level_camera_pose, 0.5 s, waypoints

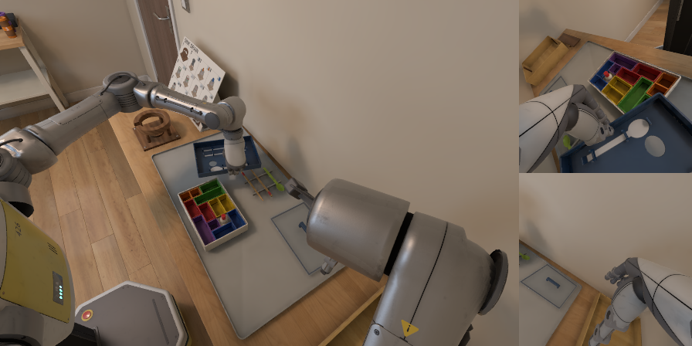R 184 414 190, 0 100 0, 84 0 54, 104, tips 9 -10 133, 25 112 135, 7 113 135, -11 113 131. L -65 695 603, -9 95 29, -27 -30 91, 0, tips 18 -44 134, 18 -58 135, 7 -49 68, -11 -46 60. Base. Camera 802, 4 76 65, 100 -6 0
R546603298500600500584500554104t500500500i500500500m500500500r500500500 L484674401491595529473470591000t500500500i500500500m500500500r500500500 B500500500

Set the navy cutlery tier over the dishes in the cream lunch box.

L491674389475596516421470553000t505460476i509538476
